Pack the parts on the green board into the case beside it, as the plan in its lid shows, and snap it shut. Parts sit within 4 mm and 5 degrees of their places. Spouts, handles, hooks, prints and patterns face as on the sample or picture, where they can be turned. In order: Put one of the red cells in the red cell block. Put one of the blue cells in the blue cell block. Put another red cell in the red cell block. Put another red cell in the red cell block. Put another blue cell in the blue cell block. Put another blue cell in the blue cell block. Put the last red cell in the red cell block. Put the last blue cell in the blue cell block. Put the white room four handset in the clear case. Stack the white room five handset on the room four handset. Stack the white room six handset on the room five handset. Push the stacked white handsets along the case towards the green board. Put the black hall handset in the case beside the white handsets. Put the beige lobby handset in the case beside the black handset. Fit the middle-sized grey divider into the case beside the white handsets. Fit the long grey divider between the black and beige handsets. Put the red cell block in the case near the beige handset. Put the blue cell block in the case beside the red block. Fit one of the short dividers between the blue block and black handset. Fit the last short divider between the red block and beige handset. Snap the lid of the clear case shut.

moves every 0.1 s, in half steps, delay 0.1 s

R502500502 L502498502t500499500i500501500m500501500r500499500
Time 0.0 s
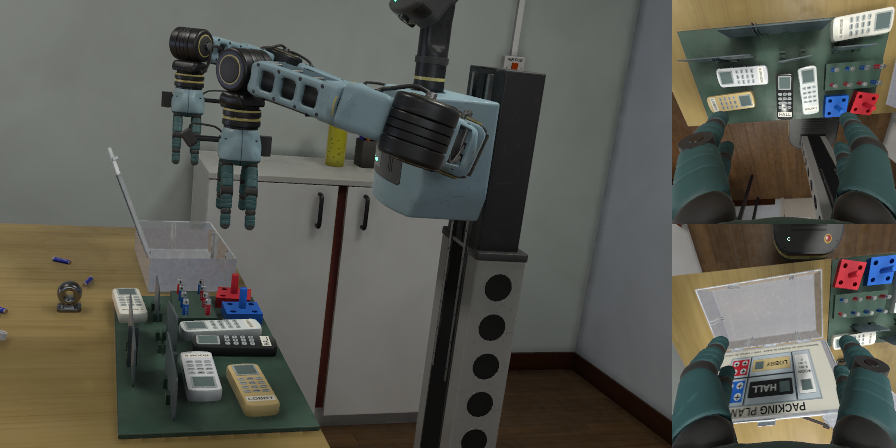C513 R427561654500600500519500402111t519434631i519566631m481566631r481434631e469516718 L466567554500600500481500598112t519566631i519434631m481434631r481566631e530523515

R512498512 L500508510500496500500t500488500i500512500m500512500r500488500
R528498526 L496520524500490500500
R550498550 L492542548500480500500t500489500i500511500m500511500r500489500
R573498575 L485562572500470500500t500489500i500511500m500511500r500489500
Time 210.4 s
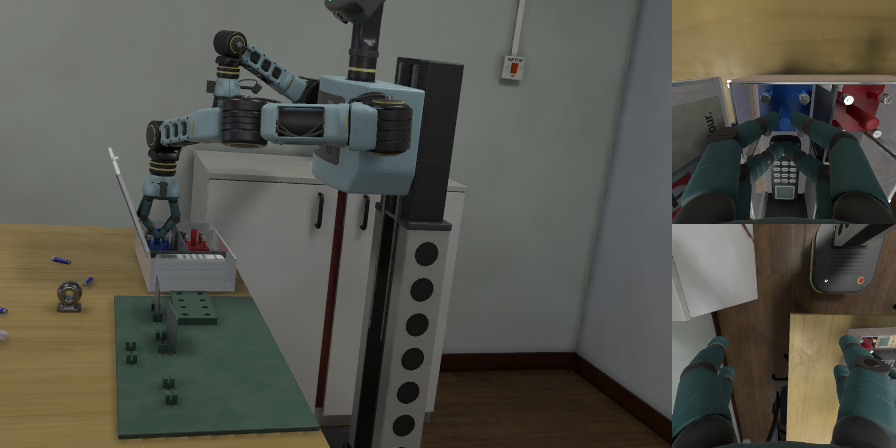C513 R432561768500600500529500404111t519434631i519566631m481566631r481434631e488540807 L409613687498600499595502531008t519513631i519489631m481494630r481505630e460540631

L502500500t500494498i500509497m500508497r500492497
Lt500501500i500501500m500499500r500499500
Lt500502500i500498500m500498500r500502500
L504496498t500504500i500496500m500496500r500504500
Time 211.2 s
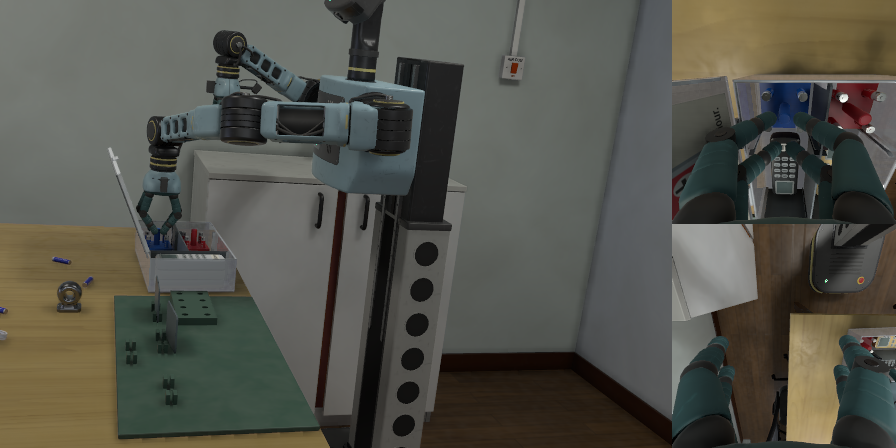C513 R432561768500600500529500404111t519434631i519566631m481566631r481434631e488540807 L409608686498600499595502531017t519517631i519484631m481489630r481511631e460538630

L520446462500484500500i500499500m500495501r500506501e498456454
L522464456500466500500e500464452
L529480438500446500500
L537492418500430500500m500499500r500501500
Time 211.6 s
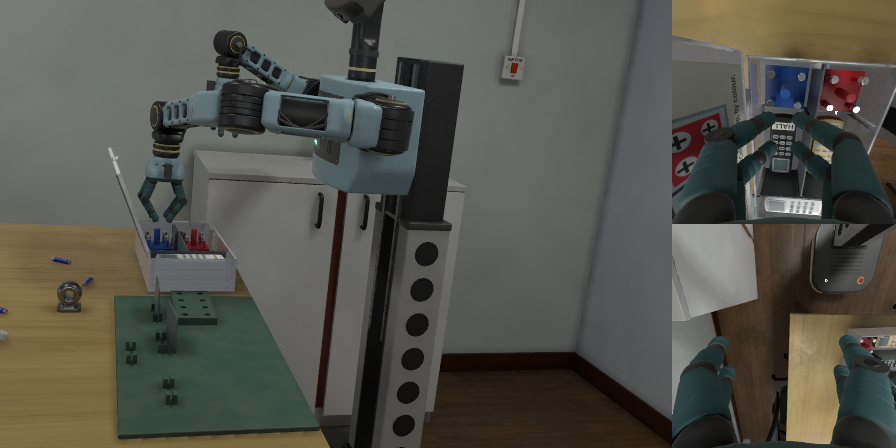C513 R432561768500600500529500404111t519434631i519566631m481566631r481434631e488540807 L412601680497600499590503543017t519516631i519483631m481484631r481516631e460531621

L549496394500416500500m500499500
L555498378500410500500
L561498370500404498500
L563498367500402498500
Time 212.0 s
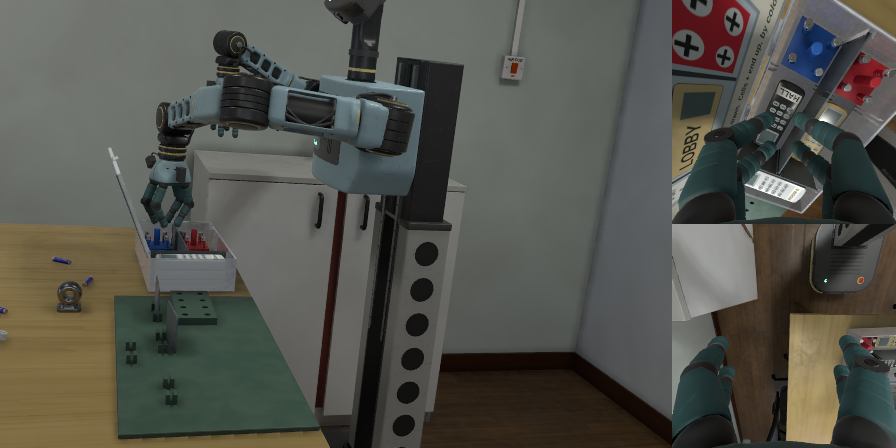C513 R432561768500600500529500404111t519434631i519566631m481566631r481434631e488540807 L419601664497600498563503578017t519516631i519483631m481484631r481516631e464527604

L563500365500402498500
L563500365500402500500
L563500365500402500500
L563500365500400500500
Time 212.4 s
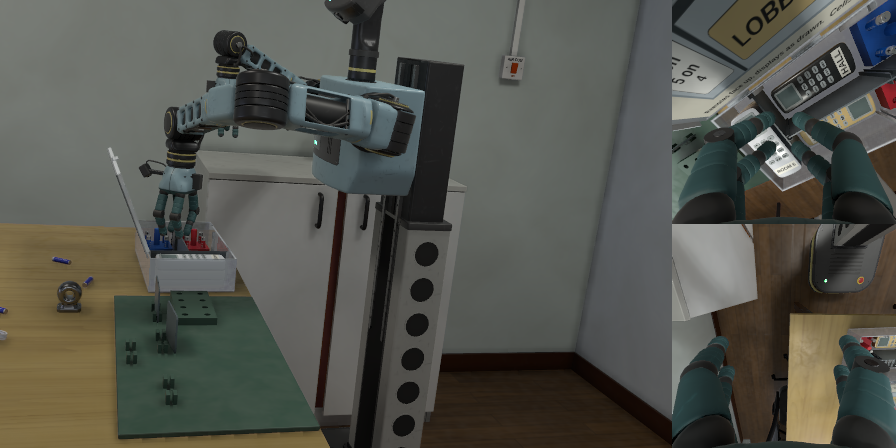C513 R432561768500600500529500404111t519434631i519566631m481566631r481434631e488540807 L428601643498600498517502599017t519516631i519483631m481484631r481516631e474525586

L561500364500400498500
L559500364500400498500e597492413
L555500370500402498500
L551500376500402498500
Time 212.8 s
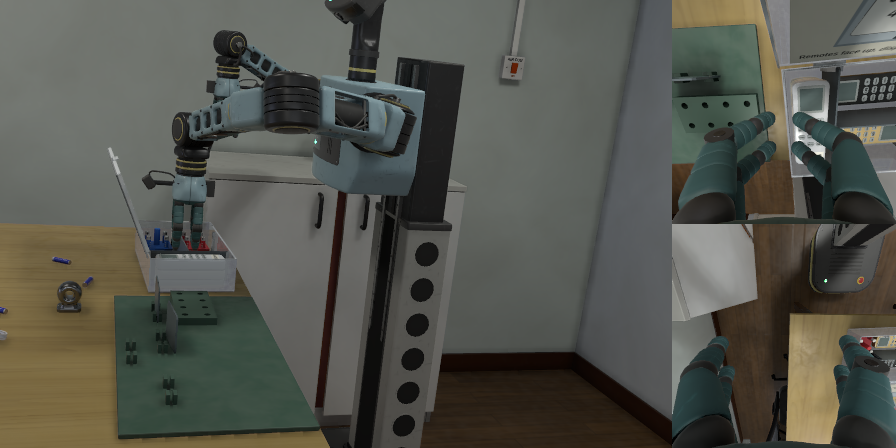C513 R432561768500600500529500404111t519434631i519566631m481566631r481434631e488540807 L437601623499600498466501594017t519516631i519483631m481484631r481516631e488524571

L543500384500404500500
L535500388500408500500
L529500376500410500500
L525500360500410500500
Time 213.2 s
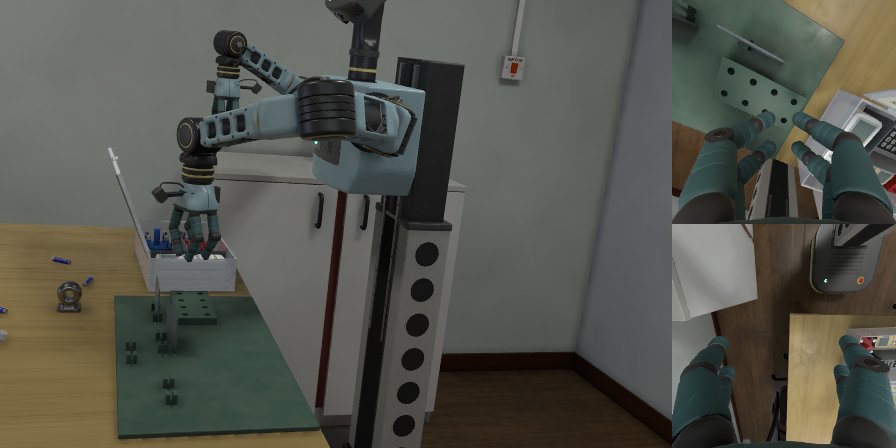C513 R432561768500600500529500404111t519434631i519566631m481566631r481434631e488540807 L442601606500600499425501566017t519516631i519483631m481484631r481516631e502525563

L521502348500408500500e586510471
L515502342500406500500e572514479
L505500344500404500500e554508486
L499500348500404500500
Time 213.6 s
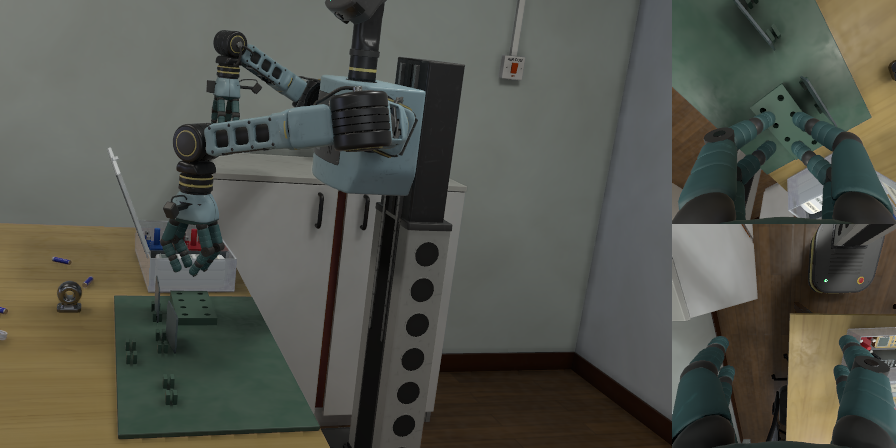C513 R432561768500600500529500404111t519434631i519566631m481566631r481434631e488540807 L445601583500600500403500524017t519516631i519483631m481484631r481516631e515527559

L495500360498410500500
L495500378498418500500
L497500406498432500500
L499502434498446500500
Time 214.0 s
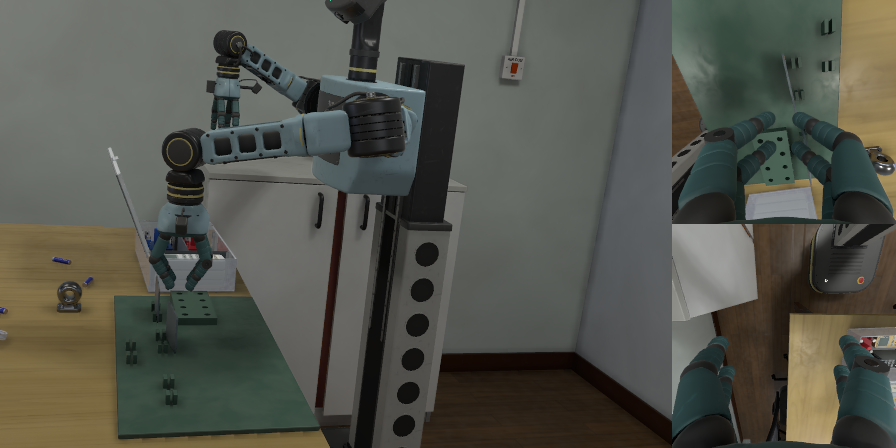C513 R432561768500600500529500404111t519434631i519566631m481566631r481434631e488540807 L444601564501600500402501479017t519516631i519483631m481484631r481516631e518528558

L498510452498464500500
L498518464
L498518476
L500512486
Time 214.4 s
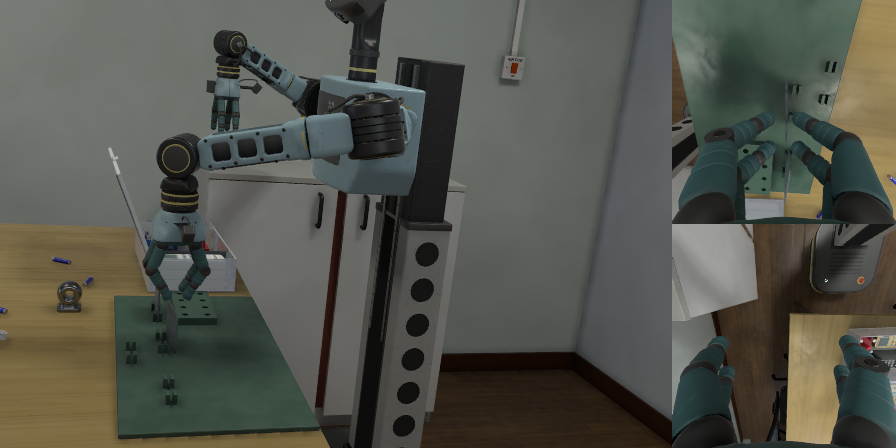C513 R432561768500600500529500404111t519434631i519566631m481566631r481434631e488540807 L443603557501600500407501464017t519516631i519483631m481484631r481516631e517529558

hold
hold
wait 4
L502500504
hold
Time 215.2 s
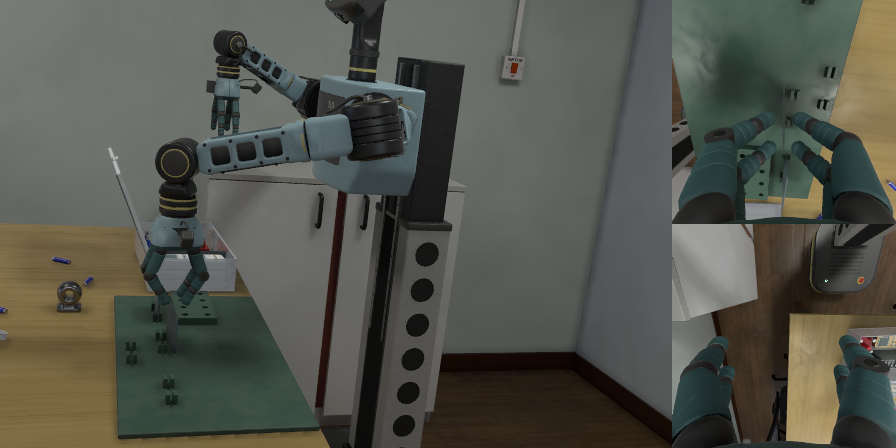C513 R432561768500600500529500404111t519434631i519566631m481566631r481434631e488540807 L443604556501600500407500464017t519516631i519483631m481484631r481516631e517529558

hold
hold
L500498500
hold
hold
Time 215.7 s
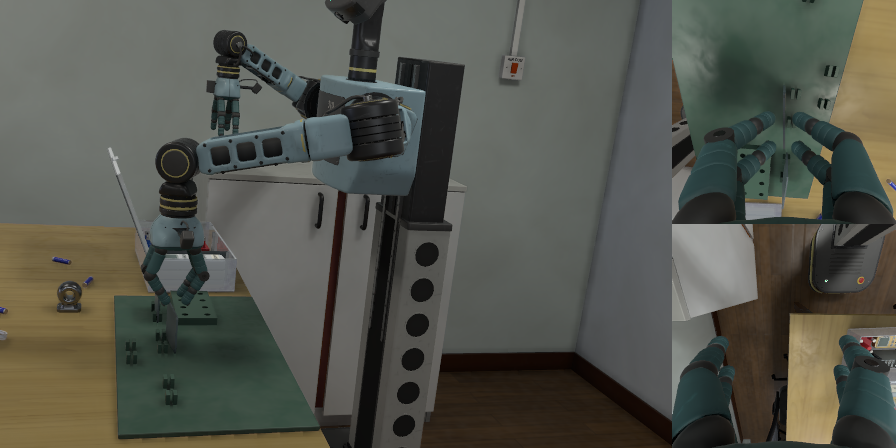C513 R432561768500600500529500404111t519434631i519566631m481566631r481434631e488540807 L443604557501600500407500464017t519516631i519483631m481484631r481516631e517529558

L502512500500500502500
L502526500
L502536500
L500536500
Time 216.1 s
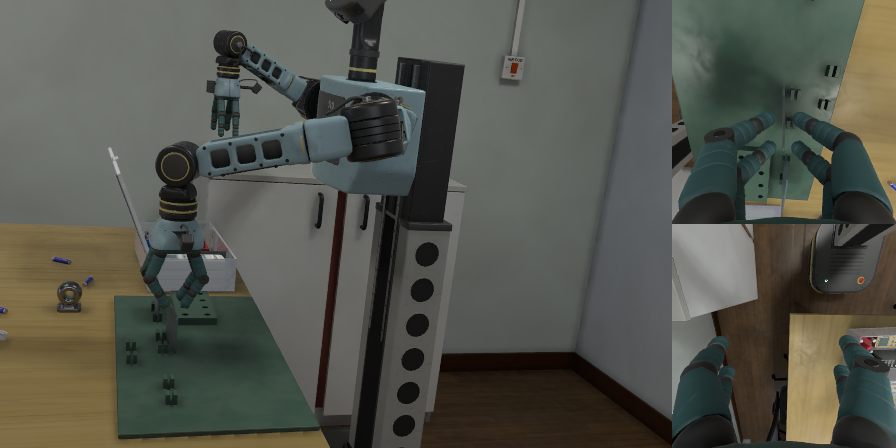C513 R432561768500600500529500404111t519434631i519566631m481566631r481434631e488540807 L443607557500600500407500464017t519516631i519483631m481484631r481516631e517530558

L502528500
hold
hold
hold
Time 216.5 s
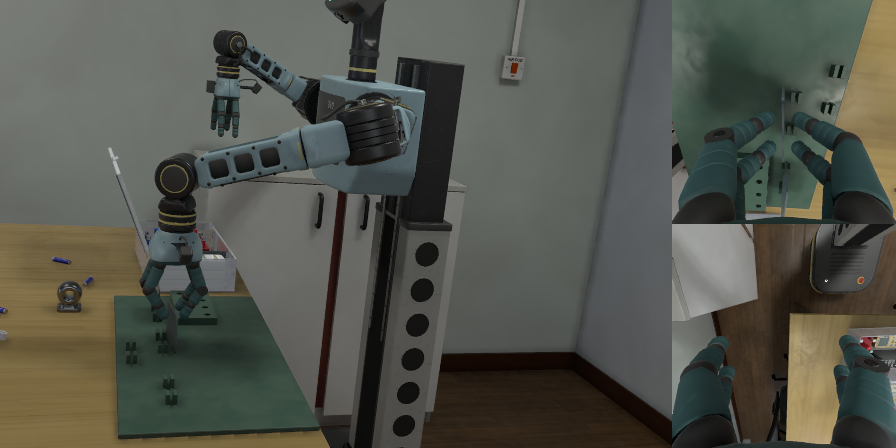C513 R432561768500600500529500404111t519434631i519566631m481566631r481434631e488540807 L443610557500600500407500464017t519516631i519483631m481484631r481516631e516531558

hold
Lt500496500i500506500m500505500r500495500
hold
Lt500496500m500505500r500495500
Lt500496500i500506500m500505500r500495500
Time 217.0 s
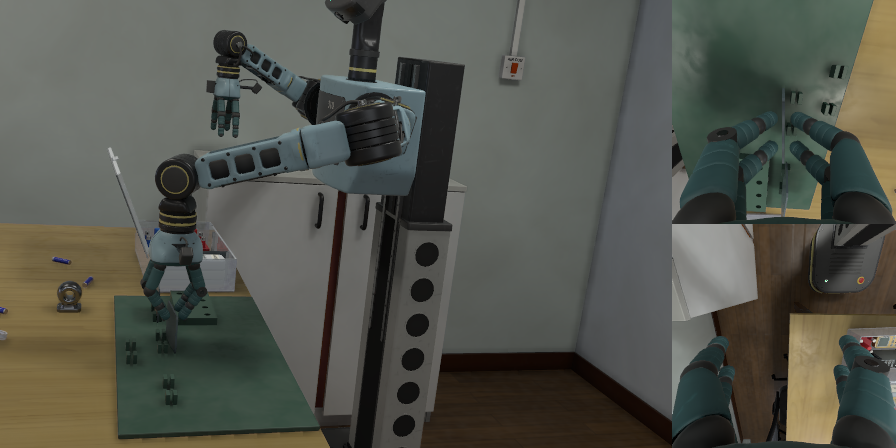C513 R432561768500600500529500404111t519434631i519566631m481566631r481434631e488540807 L443611557500600500407500464009t519513631i519488631m481487631r481513631e516531558

Lt500496500i500506500m500505500r500495500
Lt500496500i500506500m500505500r500495500
Lt500496501i500505500m500505500r500495500
Lt500498499i500506498m500505498r500495498
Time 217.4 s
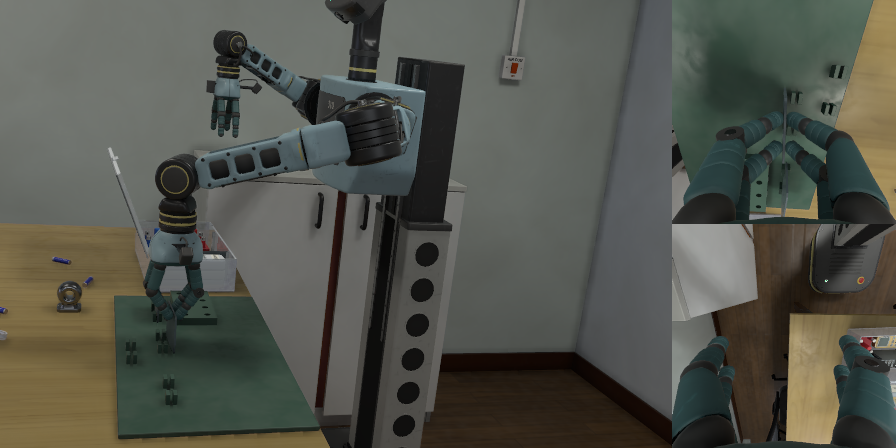C513 R432561768500600500529500404111t519434631i519566631m481566631r481434631e488540807 L443611557500600500407500464000t519509631i519493632m481492632r481508632e516531558

Lt500492495i500515492m500515492r500486492
Lt500486491i500523485m500523486r500477486
L500496500t500484491i500524484m500524485r500476485
L500474500i500523486m500523486
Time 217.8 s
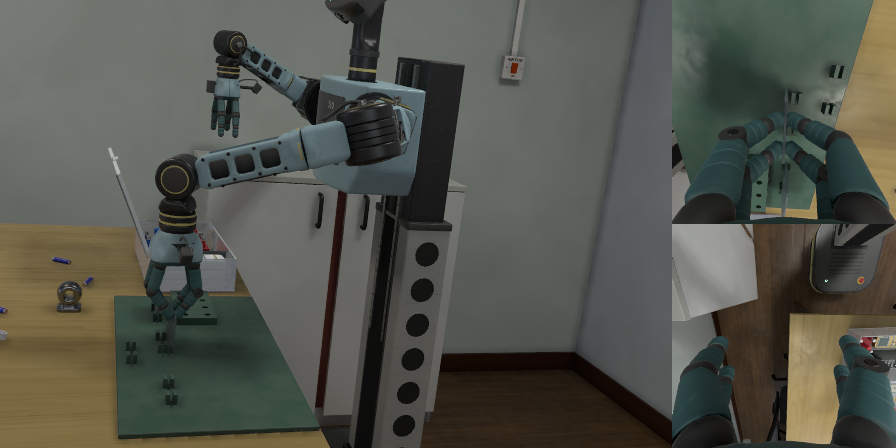C513 R432561768500600500529500404111t519434631i519566631m481566631r481434631e488540807 L443611557500600500407500464000t519508630i519495631m481494631r481507631e516531558

L500446502t500486493
L502412514
L504386532502496500500
L507386564502484500500e518470500
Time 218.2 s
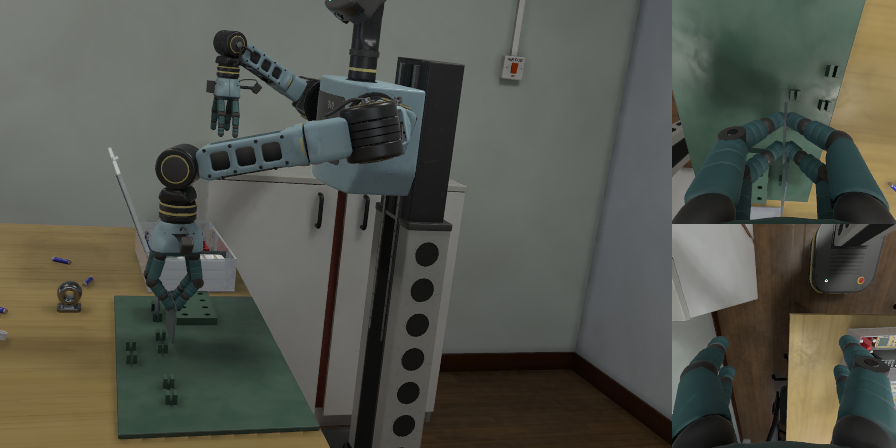C513 R432561768500600500529500404111t519434631i519566631m481566631r481434631e488540807 L443603557500600500407499464000t519508630i519495631m481494631r481507631e518529558

L509398596502470500500e508468502
L511428630500454500500
L511454656500444498500
L507476672500440498500
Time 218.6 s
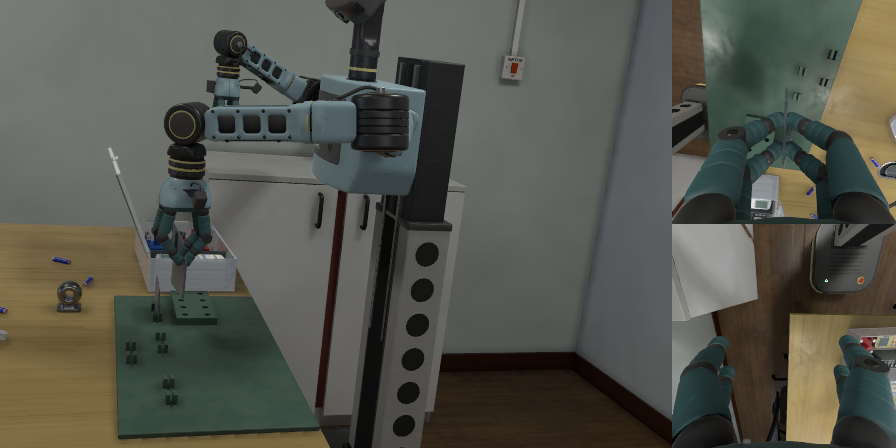C513 R432561768500600500529500404111t519434631i519566631m481566631r481434631e489539807 L444588571499600500413499450000t519508630i519495631m481494631r481507631e519525558

L501490678502440498500
L491496680502442500500e414464529
L481500680502440500500e394460543
L467500678502438500500e378458559
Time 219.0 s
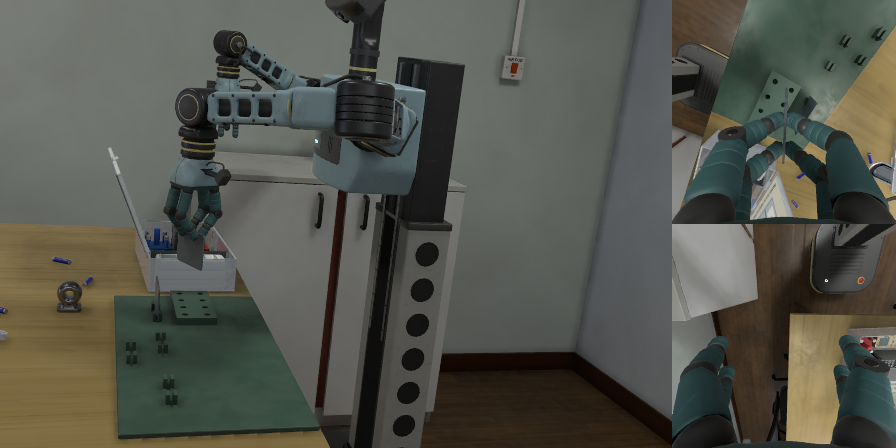C513 R432561768500600500529500404111t519434631i519566631m481566631r481434631e488539807 L443586598499600499433499426000t519508630i519495631m481494631r481507631e508520562

L455500676502434500500e367462577
L445500674504434500500e363472593
L439500674504436500500e367478607
L433500671504438500500e375486619
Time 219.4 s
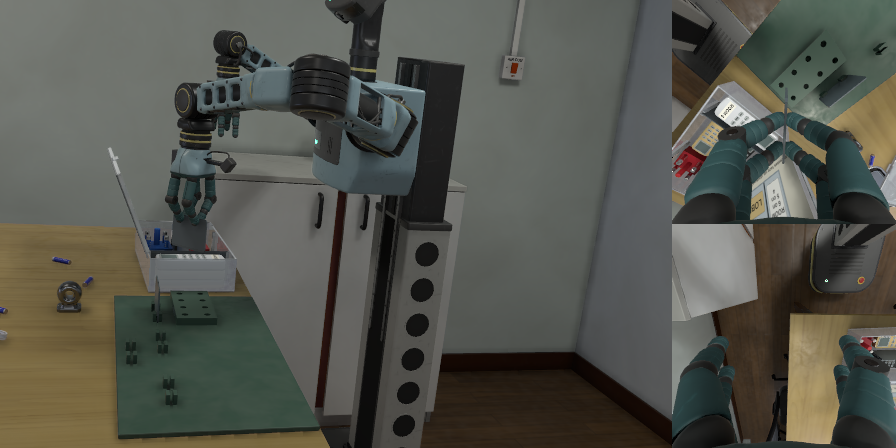C513 R432561768500600500529500404111t519434631i519566631m481566631r481434631e488540807 L436586623500600499461499408000t519508630i519495631m481494631r481507631e487515574

L431500671502438500500
L431500669502438502500
L431500669502438502500
L431500667502440502500
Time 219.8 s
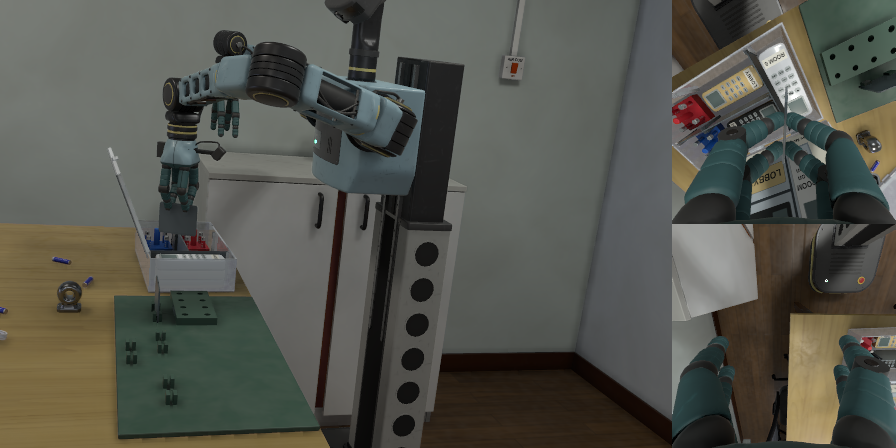C513 R432561768500600500529500404111t519434631i519566631m481566631r481434631e488540807 L425586649501600499492499400000t519508630i519495631m481494631r481507631e471514595

L435502661502442502500
L443500640502450502500
L455504614502458502500
L467510584502468504500
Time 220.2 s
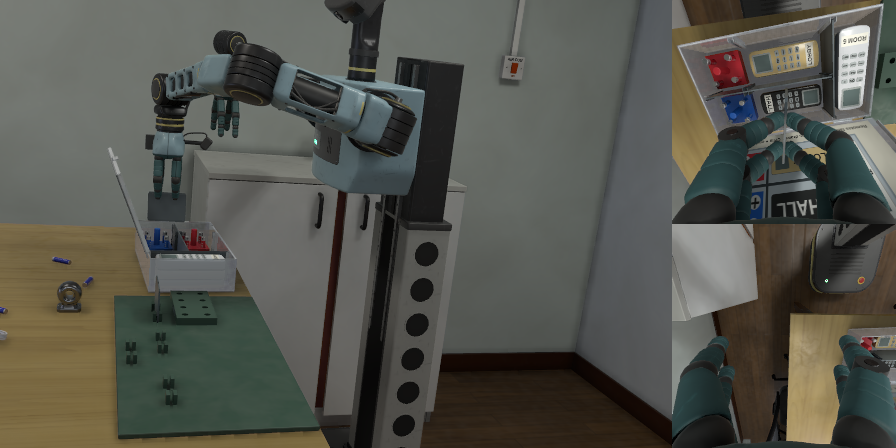C513 R432561768500600500529500404111t519434631i519566631m481566631r481434631e488540807 L415586672502600498520498402000t519508630i519495631m481494631r481507631e462517617

L480520560
L488534536502488502500
L496542518
L500536506
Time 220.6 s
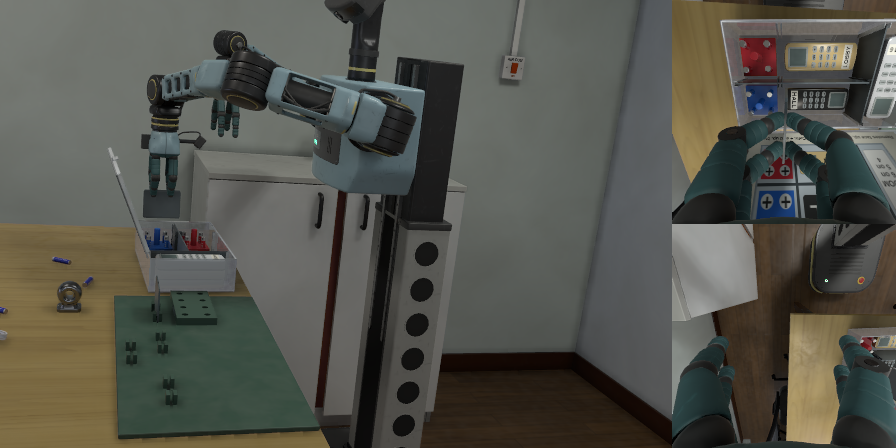C513 R432561768500600500529500404111t519434631i519566631m481566631r481434631e488539807 L411589681501600499531499405000t519508630i519495631m481494631r481507631e461521625

L502522502
hold
hold
hold
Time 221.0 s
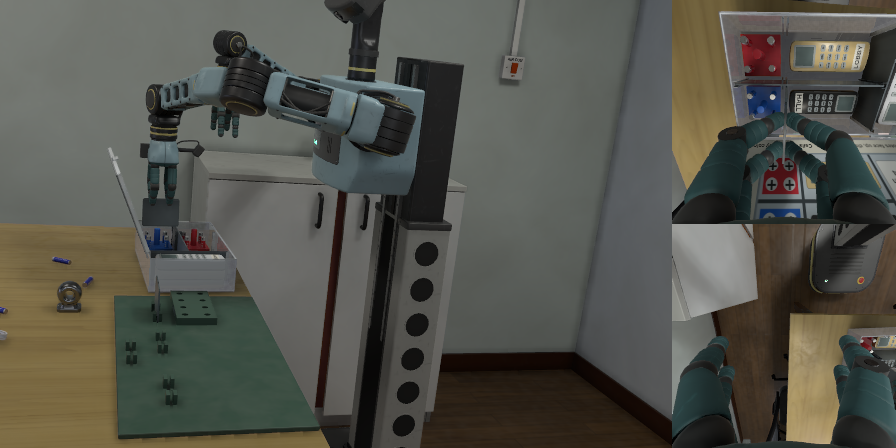C513 R432561768500600500529500404111t519434631i519566631m481566631r481434631e488540807 L411593681501600500532499405000t519508630i519495631m481494631r481507631e461523626

hold
hold
L502498498
L502498496
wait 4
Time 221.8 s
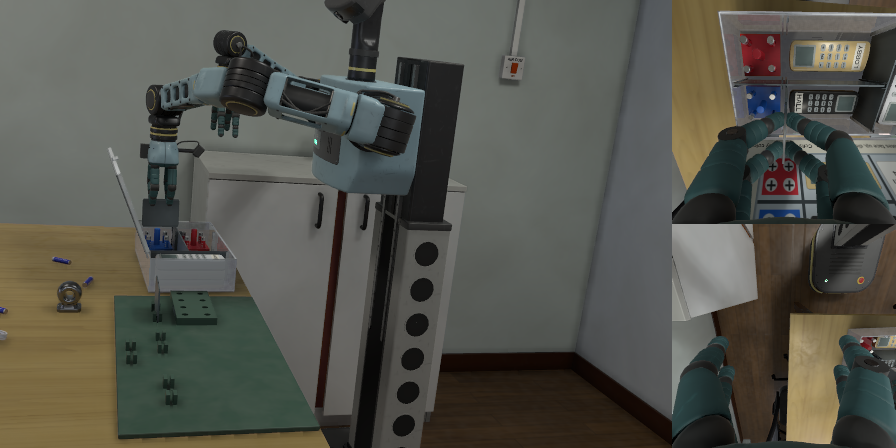C513 R432561768500600500529500404111t519434631i519566631m481566631r481434631e488540807 L411593681501600500532499405000t519508630i519495631m481494631r481507631e461522625

L504500498502498502500
L506504500504494502500
L506508500
L506510498
L504512498
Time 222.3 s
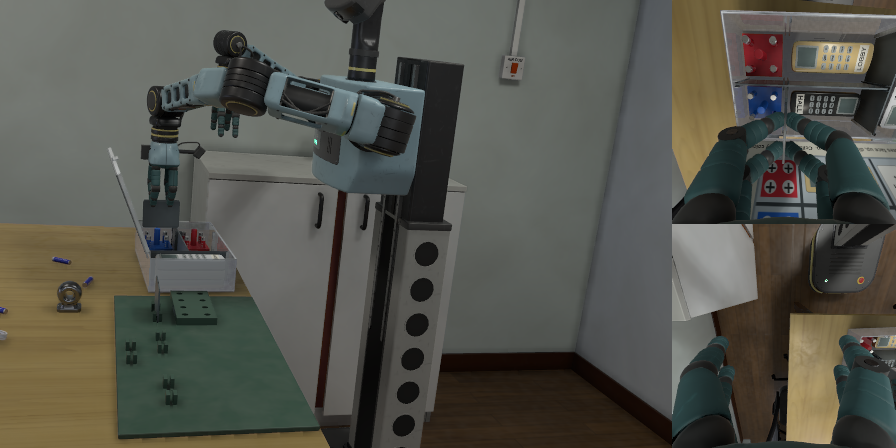C513 R432561768500600500529500404111t519434631i519566631m481566631r481434631e488540807 L411594681500600501534501406000t519508630i519495631m481494631r481507631e461523624

L502514498500498502500
L502516498
L502516498
L504516498m500524485
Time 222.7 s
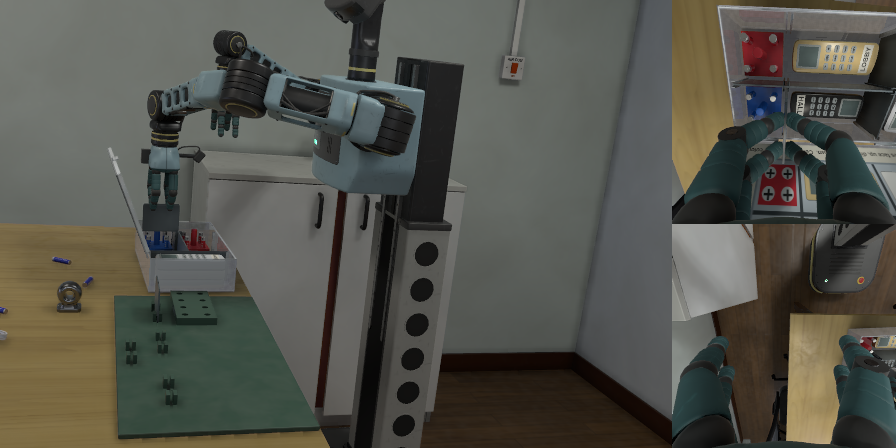C513 R432561768500600500529500404111t519434631i519566631m481566631r481434631e488540807 L411597681499600501535501406000t519508630i519495631m481494631r481507631e461524624

L504514500
L504516500
L504516500
L504518500
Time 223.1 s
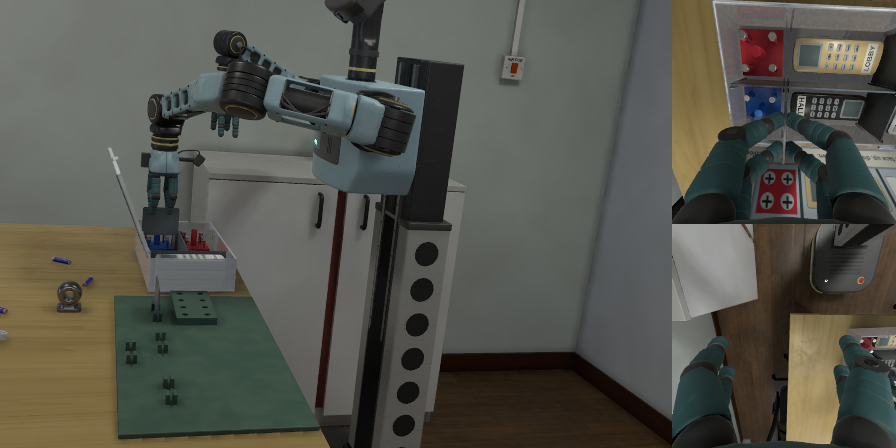C513 R432561768500600500529500404111t519434631i519566631m481566631r481434631e488539807 L411599681499600501535501406000t518508630i519495631m481494631r481507631e460525624

L504518498
L504518498
L504518498
L504518500
